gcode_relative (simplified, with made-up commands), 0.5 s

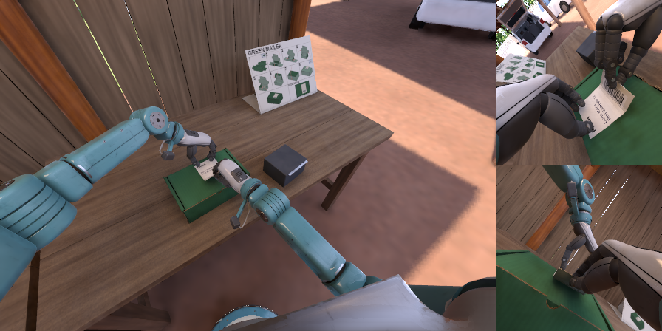R 525 -22 896, 60 39 -70, 67 23 71, 0, tips 16 42 124, 16 53 125, 6 44 67. L 603 10 890, 0 0 -100, -36 93 0, 32, tips 15 -24 124, 21 -70 125, 4 -71 125. Base. Head -15 49. Camera 138 -20 1374, 63 -17 -76, -26 -97 0

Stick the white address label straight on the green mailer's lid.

T2 G91 G1 X-1.7 Y-0.6 Z-20.3 A0.0 B0.0 C0.0 S31.9
